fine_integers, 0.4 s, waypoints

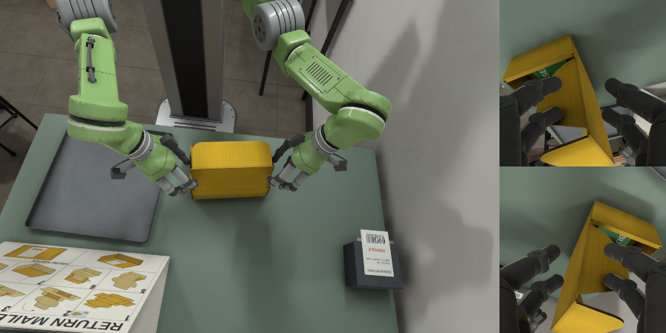R 580 118 185, -4 41 -91, -86 -47 -18, 44, tips 18 -30 147, 18 30 147, -18 31 147, -18 -30 147. L 547 345 184, 8 -40 -91, 96 -20 18, 43, tips 18 30 146, 18 -29 147, -18 -30 147, -18 30 146. Base. Camera 825 229 808, -41 6 -91, -7 99 10
58021,11751,18462,-24089,13725,3449,4428,1826,-3037,14683,1842,2991,14683,-1842,3062,14683,-1843,-2981,14665,54718,34462,18427,21659,16961,-2598,4308,1832,2971,14632,1842,-2937,14681,-1842,-3043,14675,-1842,2965,14640,0,0,0

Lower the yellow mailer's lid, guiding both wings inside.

55834,12364,17417,-24073,13705,3474,4462,1826,-3032,14681,1842,3036,14676,-1842,3040,14671,-1842,-2916,14664,52838,33309,17401,21636,16931,-2666,4325,1832,2979,14630,1842,-2968,14687,-1842,-3073,14597,-1842,2945,14632,9,29,3
